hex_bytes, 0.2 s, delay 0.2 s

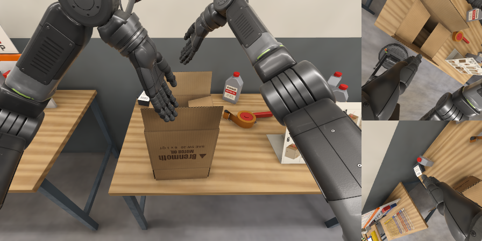R -35 196 620, -98 20 9, 22 83 52, 28, tips 56 104 74, 27 143 97, 5 151 106, -17 142 102, -40 122 85. L 31 190 307, 94 30 -15, 26 -94 -23, 30, tips 56 -104 74, 27 -144 97, 4 -154 102, -18 -144 98, -40 -122 86. Base. Head 0 43. Camera 1482, 0 69 72, 100 0 0

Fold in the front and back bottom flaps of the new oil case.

6E07CC7FC8137F77FFB518008008008008008008008008008008008008008008008CD733814800800800AFF800800800800800800800800800800800800800800800800800800800800
